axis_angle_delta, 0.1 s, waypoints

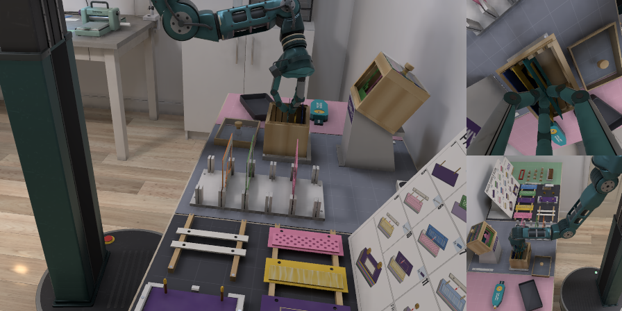R 528 -38 119, 0 0 -100, -32 95 0, 1, tips 0 -7 152, 12 7 152, -5 3 152. Base. Camera 331 -1049 535, 4 87 -49, 100 -3 3

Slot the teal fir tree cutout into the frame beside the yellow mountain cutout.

position: 0.0 0.0 0.0; rotation: 0.25 0.96 0.15 0.5; gripper: 1.5; thumb: 0.0 1.5 -0.9; index: 0.5 0.3 0.0; middle: 2.2 -1.3 -1.7
base: 0.0 0.0 -0.1
